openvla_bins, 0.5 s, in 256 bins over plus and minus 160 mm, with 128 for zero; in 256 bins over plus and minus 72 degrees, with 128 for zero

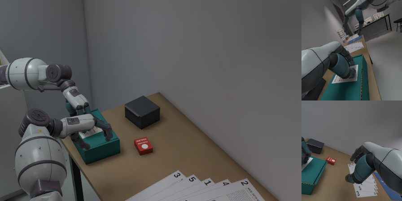R -196 142 1564, 39 61 69, 86 -50 -4, 60, tips 22 18 154, 30 98 155, 6 98 155. L -277 110 1776, 19 95 25, -68 -6 73, 14, tips 22 -41 153, 30 -75 155, 5 -76 154. Base. Camera 1235, 0 -81 -59

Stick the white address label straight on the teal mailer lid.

128 128 128 128 128 128 129 128 128 128 128 128 128 128 128 128 128 125 126 128 128 128 32 128 128 128 128 128 128 128 128 128 128 128 128
